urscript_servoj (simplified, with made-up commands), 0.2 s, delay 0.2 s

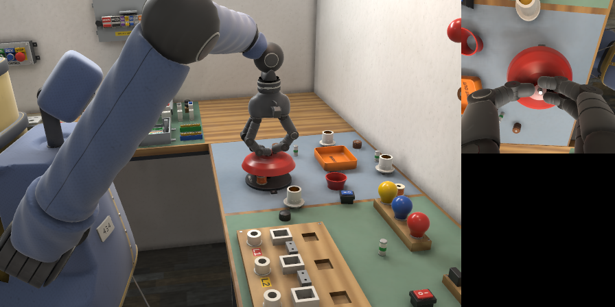R joints 143 9 -107 105 -69 48 -1, 582 126 87, 0 0 -100, -99 -13 0, 9, tips 0 -17 157, 15 8 158, -15 20 160. Torso joints 247. Base. Camera 509 -975 571, -3 92 -40, 100 1 -4
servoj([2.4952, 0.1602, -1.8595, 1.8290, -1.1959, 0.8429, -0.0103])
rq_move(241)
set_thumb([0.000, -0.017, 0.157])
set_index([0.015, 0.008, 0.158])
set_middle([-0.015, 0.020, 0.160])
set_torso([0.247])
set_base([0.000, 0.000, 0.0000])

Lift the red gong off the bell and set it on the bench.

servoj([2.4987, 0.1570, -1.8591, 1.8227, -1.1993, 0.8487, -0.0145])
rq_move(255)
set_thumb([0.000, -0.009, 0.153])
set_index([0.015, 0.003, 0.157])
set_middle([-0.015, 0.010, 0.156])
set_base([0.000, 0.000, -0.0002])
